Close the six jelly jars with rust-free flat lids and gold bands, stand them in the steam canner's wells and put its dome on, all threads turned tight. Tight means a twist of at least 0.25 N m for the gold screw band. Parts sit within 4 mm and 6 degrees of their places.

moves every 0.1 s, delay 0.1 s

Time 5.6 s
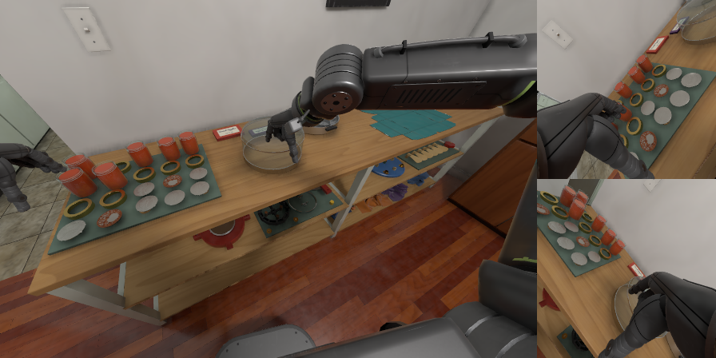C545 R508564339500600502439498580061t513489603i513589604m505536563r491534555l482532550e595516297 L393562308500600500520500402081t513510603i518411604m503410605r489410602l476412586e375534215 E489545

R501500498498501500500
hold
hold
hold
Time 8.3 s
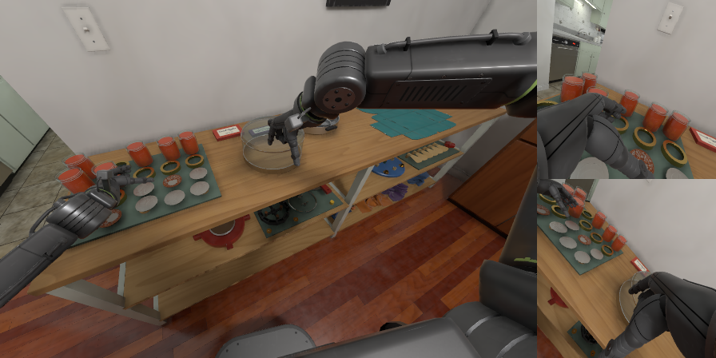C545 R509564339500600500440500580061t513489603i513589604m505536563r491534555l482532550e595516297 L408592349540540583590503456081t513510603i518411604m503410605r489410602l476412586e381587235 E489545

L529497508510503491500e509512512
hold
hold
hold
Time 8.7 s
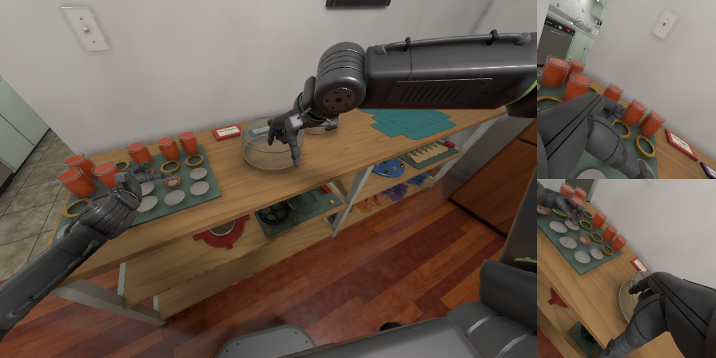C545 R509564339500600500440500580061t513489603i513589604m505536563r491534555l482532550e595516297 L415591352544529585589500454081t513510603i518411604m503410605r489410602l476412586e383590238 E489545

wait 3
L500499498
hold
hold
L501499499
L501499499
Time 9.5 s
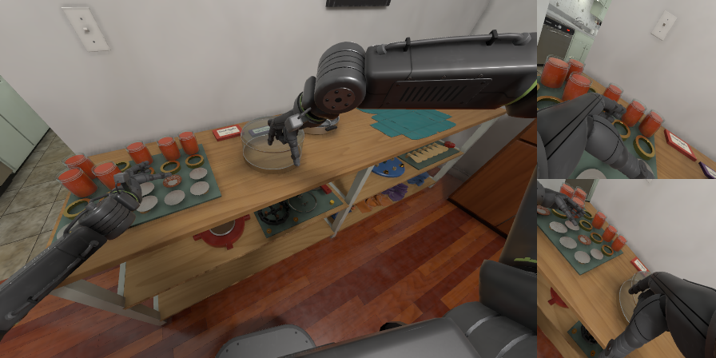C545 R509564339500600500440500580061t513489603i513589604m505536563r491534555l482532550e595516297 L415591352544529585589500454081t513510603i518411604m503410605r489410602l476412586e383590238 E489545

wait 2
B501502501
B506508506
B513519513
B520530520
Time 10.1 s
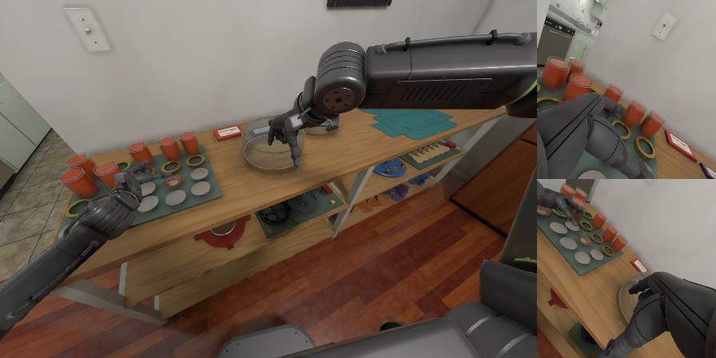C545 R508564339499600500440499580061t513489603i513589604m505536563r491534555l482532550e591516299 L415590352544529585589500454081t513510603i518411604m503410605r489410602l476412586e379590239 E489545

B525539527
B529546532
B532551534
B533552535
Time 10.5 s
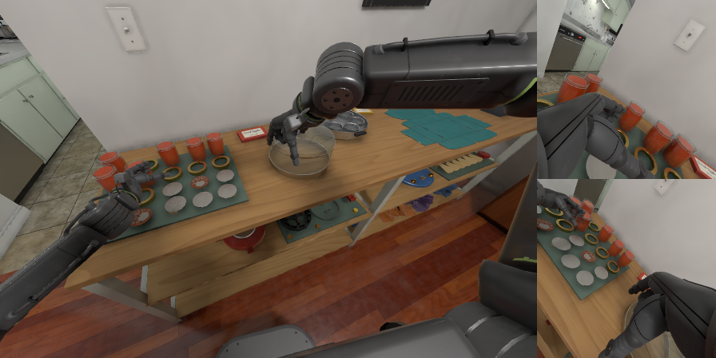C545 R509564339500600500440500580061t513489603i513589604m505536563r491534555l482532550e595516297 L415591352544529585589500454081t513510603i518411604m503410605r489410602l476412586e382590238 E489545

B533551535
B530547533
B526541528
B521532522
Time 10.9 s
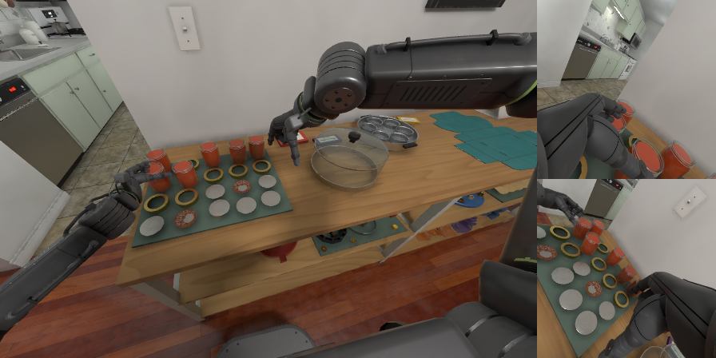C545 R509564338500600500440500580061t513489603i513589604m505536563r491534555l482532550e596516296 L416591351545529585589500454081t513510603i518411604m503410605r489410602l476412586e384590237 E489545

B515522515
B507511508
hold
hold
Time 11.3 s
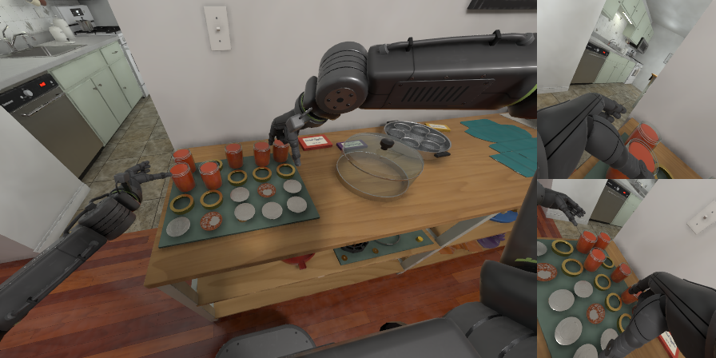C545 R510564338500600500440500580061t513489603i513589604m505536563r491534555l482532550e597516296 L416591351545529585589500453081t513510603i518411604m503410605r489410602l476412586e384590237 E489545

hold
hold
hold
hold
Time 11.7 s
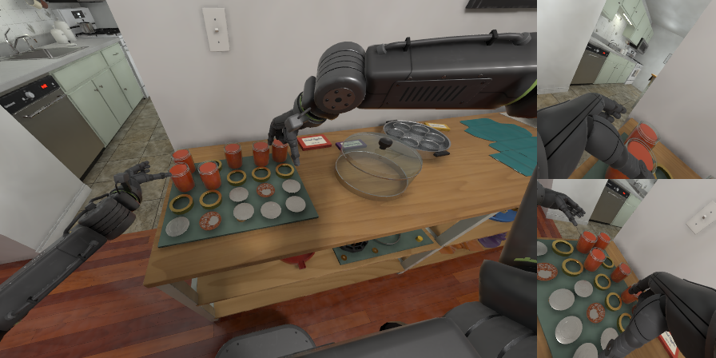C545 R509564339500600500440500580061t513489603i513589604m505536563r491534555l482532550e595516297 L415591352544529585589500454081t513510603i518411604m503410605r489410602l476412586e383590238 E489545

hold
hold
hold
hold
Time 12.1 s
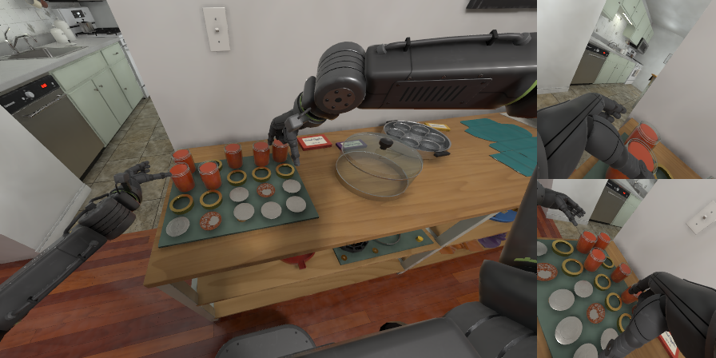C545 R509564339500600500440500580061t513489603i513589604m505536563r491534555l482532550e595516297 L415591352544529585589500454081t513510603i518411604m503410605r489410602l476412586e383590238 E489545

L499507498
L499515496
L498526495
L497533494500499500500
L496533495
